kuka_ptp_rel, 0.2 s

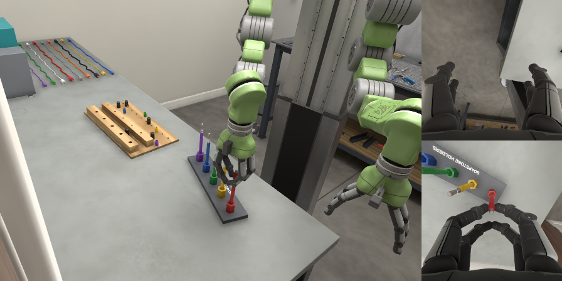R joints -31 25 13 75 121 146 60, 511 57 148, 0 0 -100, -3 100 0, 7, tips 18 -11 146, 18 12 146, -18 6 143, -18 -5 143. L joints 26 -16 70 57 122 145 -173, 452 377 178, 0 0 -100, 0 -100 0, 126, tips 18 74 147, 18 -74 147, -18 -74 147, -18 74 147. Torso joints 848. Base. Camera 1054 394 670, -67 -51 -54, -65 76 8

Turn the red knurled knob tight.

R: PTP_REL {A1 0.76, A2 -0.22, A3 -1.98, A4 3.20, A5 -1.27, A6 1.96, A7 22.96}
R: GRIP(0.0)
L: PTP_REL {A1 0.00, A2 -0.05, A3 0.03, A4 0.03, A5 -0.01, A6 0.01, A7 -0.01}
